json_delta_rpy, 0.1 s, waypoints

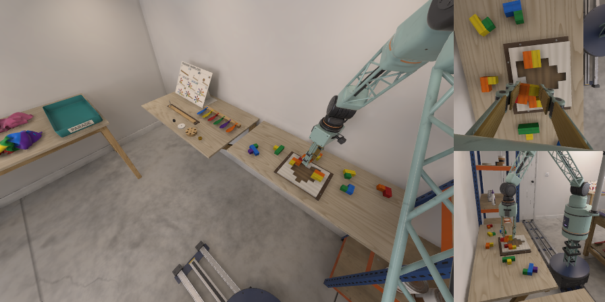R 780 320 96, 1 1 -100, -97 23 -1, 53. Base. Camera 37 265 790, 49 47 -74, 69 -72 0

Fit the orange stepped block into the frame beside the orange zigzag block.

{"arm": {"position": {"x": -9.8, "y": -10.4, "z": -1.6}, "rotation": {"roll": -0.5, "pitch": 0.7, "yaw": 8.0}, "grip": 0.23}, "base": {"forward": -0.5, "left": -0.5, "turn_left": 0.0}}
